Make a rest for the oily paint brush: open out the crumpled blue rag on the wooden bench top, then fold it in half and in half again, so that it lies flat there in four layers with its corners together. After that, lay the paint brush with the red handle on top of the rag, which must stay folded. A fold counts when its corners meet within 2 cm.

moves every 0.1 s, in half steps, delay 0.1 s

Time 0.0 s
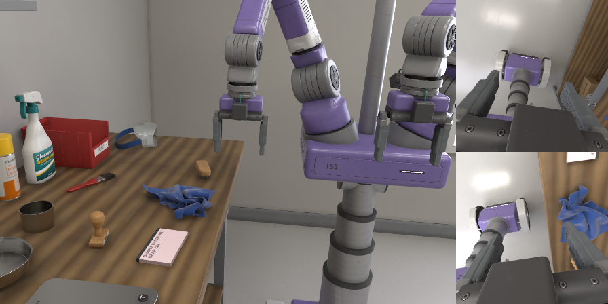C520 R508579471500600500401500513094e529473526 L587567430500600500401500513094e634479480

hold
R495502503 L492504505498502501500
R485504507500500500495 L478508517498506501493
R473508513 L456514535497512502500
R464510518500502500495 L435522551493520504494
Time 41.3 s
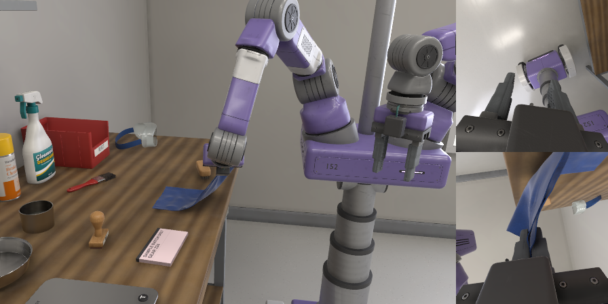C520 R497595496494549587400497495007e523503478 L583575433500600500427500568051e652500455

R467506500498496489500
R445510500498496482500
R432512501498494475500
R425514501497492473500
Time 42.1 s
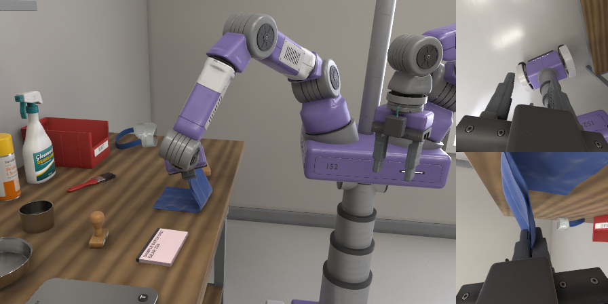C520 R473601497502552585405527486007e508517481 L583575433500600500427500568051e652500455

R447542510497492476500
R456544509498492478500
R464544504499494479500
R471542499498494482500
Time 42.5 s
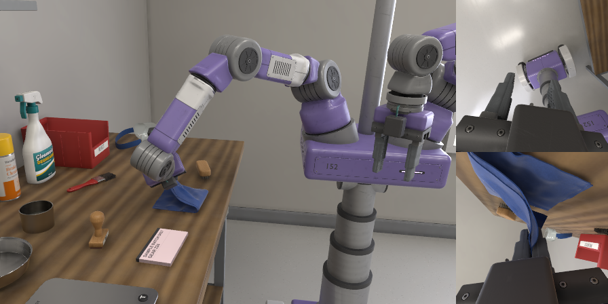C520 R462610499507553584412543481007e502530483 L583575433500600500427500568051e652500455

R479542497497494485500
R484536494499496487500
R488530493500496488500
R495516496
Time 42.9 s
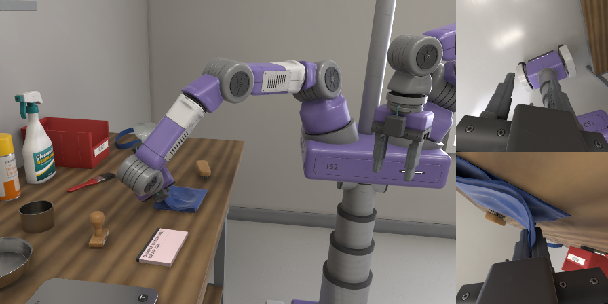C520 R457618498511553584418552477007e499543484 L583575433500600500427500568051e652500455

R499506498
hold
hold
R500500500500500500517
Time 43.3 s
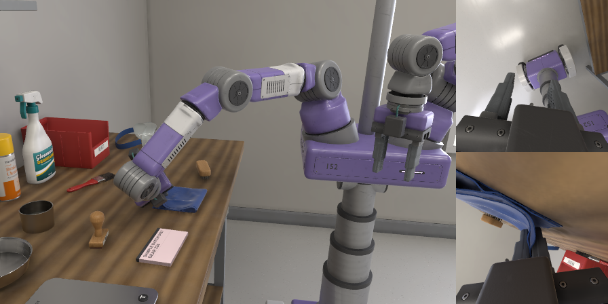C520 R457620498510553584419553476007e499544484 L583575433500600500427500568051e652500455

hold
hold
hold
hold
hold
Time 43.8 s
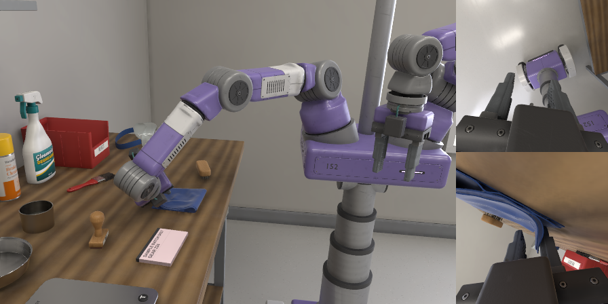C520 R457619498510553584419553477024e499543484 L583575433500600500427500568051e652500455

R497498499500500500503
R485492495
R473486491498502501504
R467482490497506502500
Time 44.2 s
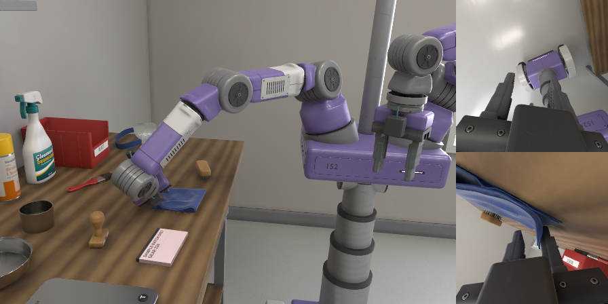C520 R454618497511553584418553477031e499546484 L583575433500600500427500568051e652500455

R471478492493512507500
R482476497478532521500
R492474503464552533505
R499472506460560538500
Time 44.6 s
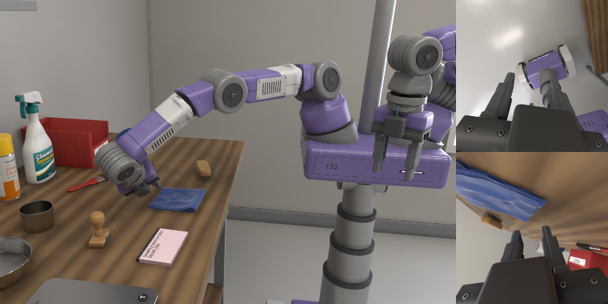C520 R450613496520568571408538490036e495540490 L583575433500600500427500568051e652500455

R502472506460562538500
R500470504458562539500
R500470507458562539504
R502470506458562539500
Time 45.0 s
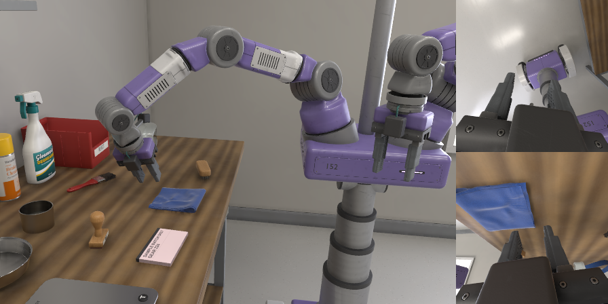C520 R450607497521591537404512527040e495514503 L583575433500600500427500568051e652500455

R502472506458562539500
R502472506460560538500
R502476506465552534500
R500484504480532520500
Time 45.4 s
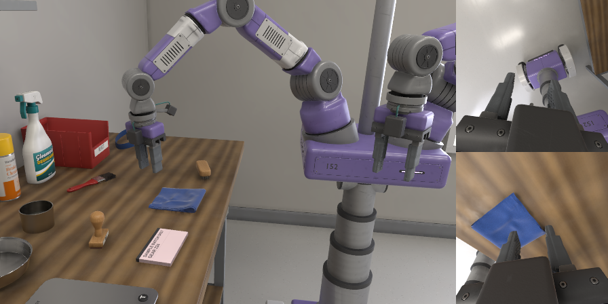C520 R450601499502600503424500565040e503494516 L583575433500600500427500568051e652500455

R498494501493510507503
hold
hold
hold
